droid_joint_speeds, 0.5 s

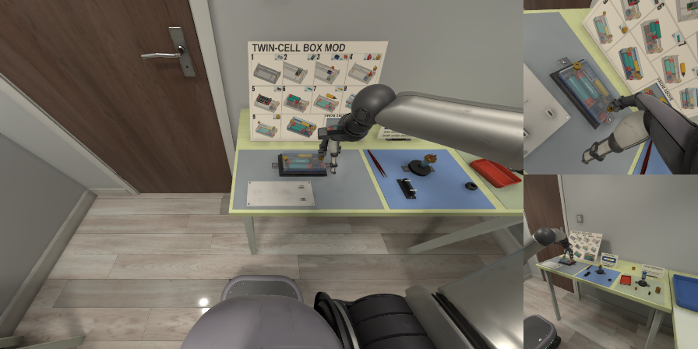R joints 152 51 33 114 -70 -63 41, 445 -185 72, -33 -2 -94, 94 6 -33, 80, tips 13 -7 104, 20 85 105, 5 86 105, -8 34 55. Torso joints 597. Base. Camera 122 -1 458, 58 1 -82, 1 -100 0

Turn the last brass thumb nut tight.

[-0.11, -0.72, -0.08, -0.32, 0.44, -0.24, 2.05, 0.01, 0.000, 0.000, 0.000, 0.000, 0.000, 0.000, 0.000, -0.003, 0.001, 0.000, 0.000, 0.000, -0.001, 0.000, 0.000, 0.000]
